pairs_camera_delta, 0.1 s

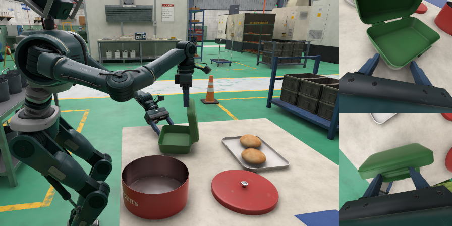R 70 -48 989, 3 94 34, -10 34 -94, 70. L -13 82 1135, 53 73 -43, -78 22 -59, 80. Camera 488, 0 -94 -34

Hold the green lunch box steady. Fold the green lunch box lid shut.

R: position x=-27 y=+6 z=+5 rotation rx=-0.5 ry=+0.7 rz=-2.0 grip=-6 | L: position x=+0 y=+0 z=-2 grip=-1
